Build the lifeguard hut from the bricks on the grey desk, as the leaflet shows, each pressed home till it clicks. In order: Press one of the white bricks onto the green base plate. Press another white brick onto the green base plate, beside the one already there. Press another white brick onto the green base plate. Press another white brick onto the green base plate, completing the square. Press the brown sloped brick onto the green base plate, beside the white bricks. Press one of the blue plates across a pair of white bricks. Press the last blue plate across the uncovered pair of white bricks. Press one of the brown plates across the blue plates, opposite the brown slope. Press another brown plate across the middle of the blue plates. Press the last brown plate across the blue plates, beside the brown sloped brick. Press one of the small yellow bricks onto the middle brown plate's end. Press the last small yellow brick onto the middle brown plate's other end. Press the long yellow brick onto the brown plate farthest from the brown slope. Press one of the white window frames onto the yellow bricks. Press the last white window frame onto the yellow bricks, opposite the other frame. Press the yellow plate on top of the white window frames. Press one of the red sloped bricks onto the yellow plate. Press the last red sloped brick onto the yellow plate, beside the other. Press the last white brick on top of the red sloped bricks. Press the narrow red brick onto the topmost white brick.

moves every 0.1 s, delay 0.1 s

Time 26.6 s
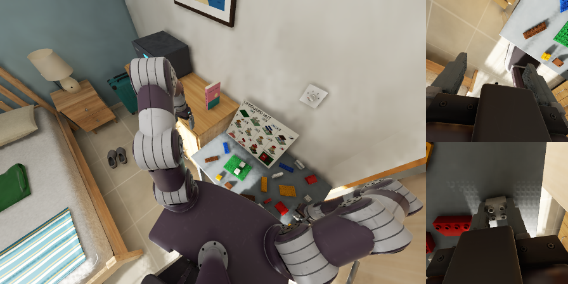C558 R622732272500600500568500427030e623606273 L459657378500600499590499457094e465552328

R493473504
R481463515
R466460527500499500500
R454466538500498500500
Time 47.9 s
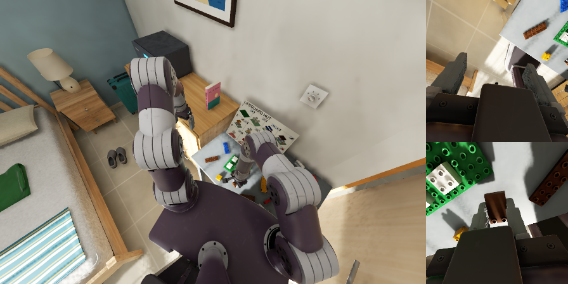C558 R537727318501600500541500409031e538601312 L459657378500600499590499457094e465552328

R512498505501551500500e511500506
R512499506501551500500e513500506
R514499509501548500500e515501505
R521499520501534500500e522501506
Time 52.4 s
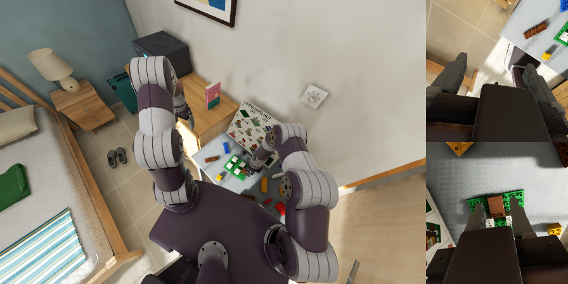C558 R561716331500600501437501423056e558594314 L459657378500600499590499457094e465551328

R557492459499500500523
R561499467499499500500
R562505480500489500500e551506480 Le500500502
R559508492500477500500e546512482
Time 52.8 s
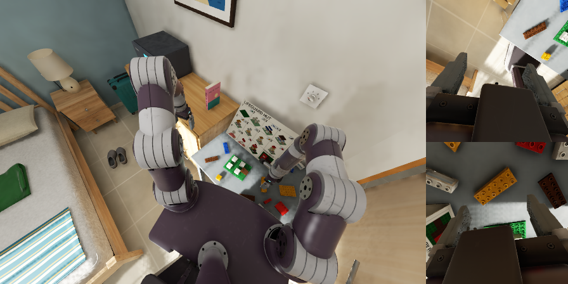C558 R584713317500600500438500421094e577587308 L459657378500600499590499457094e465552329

R552509504500466501500e535516487 Le500500500
R546510511500460500500
R540510516500457499500
R536510521500456499500
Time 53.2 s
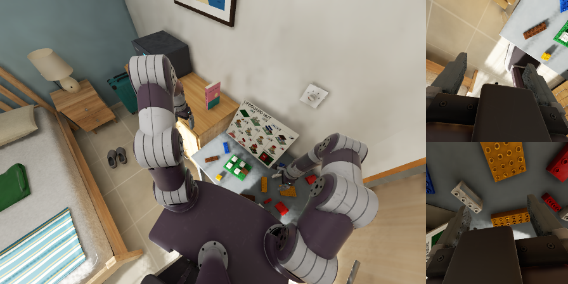C558 R605717319499600500483500401094e593592302 L459656378500600499590499457094e465551329

R532509525500455500500
R530509527501455500500
R528509531501456500500
R526510533501458499500
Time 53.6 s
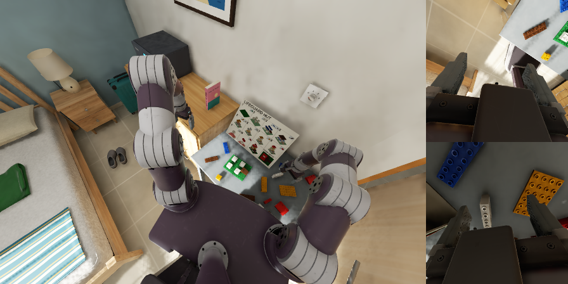C558 R618721330499600500547500412094e599601303 L459656378500600499590499457094e465551328

R523509534501463499500
R519509533501470500500
R513507525501481500500
R508505516501489499500
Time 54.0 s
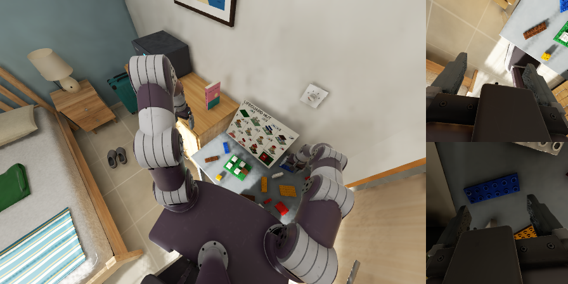C558 R627725344499600499583500444094e600616305 L459656378500600499590499457094e464551328

R504502508
hold
hold
hold
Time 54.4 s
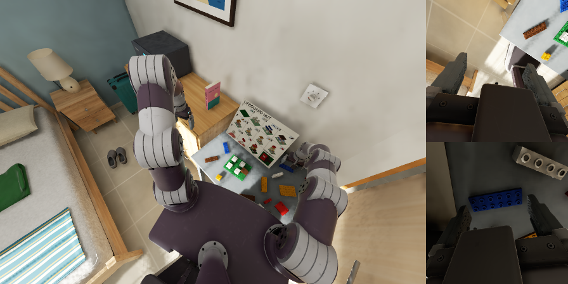C558 R629726347500600500586500449094e599622305 L459656378500600499590499457094e465551328

R499505500
R498510500
R498512499
R499510499
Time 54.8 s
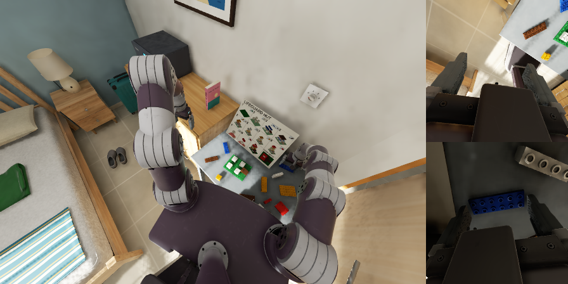C558 R628729347500600500586500449094e599624305 L459656378500600499590499457094e464551328

R500506499
R500502499
hold
hold
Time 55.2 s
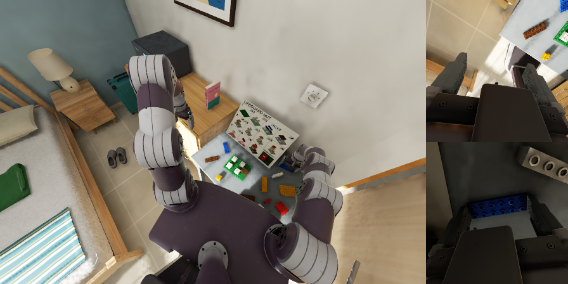C558 R628731347500600500586500449094e598628305 L459656378500600499590499457094e464551328

R500499499500501500484
hold
hold
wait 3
R499489498
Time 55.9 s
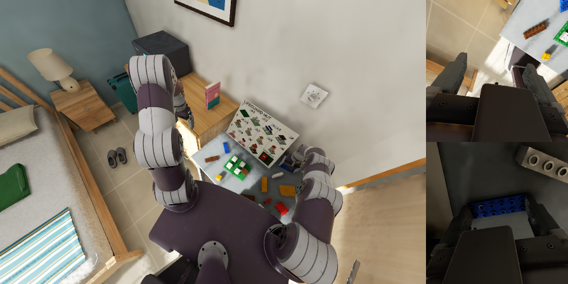C558 R628731347500600500586500448089e598628305 L459656378500600499590499457094e465551328

R497476496
R492460489
R483451480500501501500
R472451471
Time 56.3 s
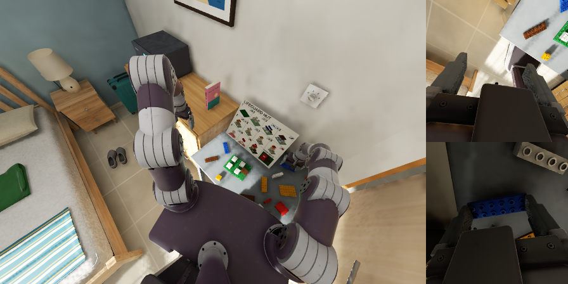C558 R627723345501600501586500448089e599616305 L459656378500600499590499457094e464551328

R463458464499502501500
R454469463498502501500
R447478467498502501500
R441488478499502501500
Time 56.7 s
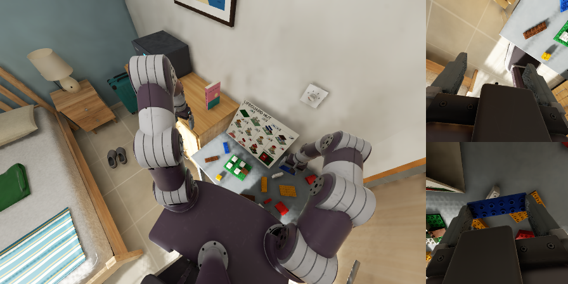C558 R613706333501600501584500446089e593589303 L459656378500600499590499457094e465551329

R438495491499502501500
R440503510499502501500
R446508528500502501500
R454511542500502501500
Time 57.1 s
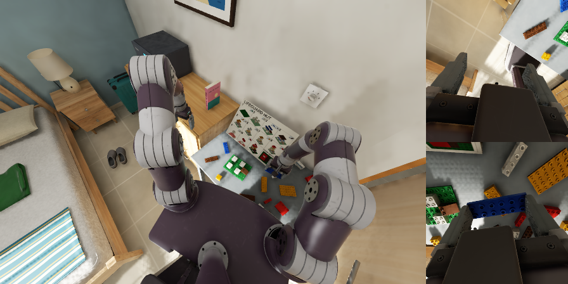C558 R588704330501600500583499444089e579582306 L459656378500600499590499457094e465551329

R462513550501502501500
R471514553501502501500
R479513550
R487511538
